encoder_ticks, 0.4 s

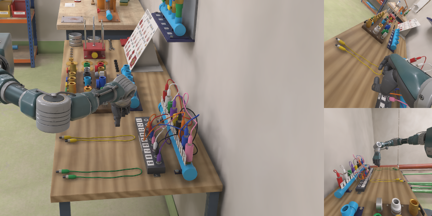R joints 89 52 -94 101 115 -59 -50, 498 -94 115, 0 -1 -100, 0 100 -1, 12, tips 17 28 106, 17 66 108, 6 44 75, -10 40 66, -21 39 59. Torso joints 646. Base. Camera 369 -1564 915, 18 88 -44, 98 -18 5
3059,2640,977,3194,3359,1377,1483,12,17,28,106,17,66,108,6,44,75,-10,40,66,-21,39,59,646,0,0,2048

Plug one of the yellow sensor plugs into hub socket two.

3038,2605,887,3240,3437,1397,1557,13,17,28,106,17,67,108,6,44,75,-10,41,65,-21,39,59,646,0,0,2048
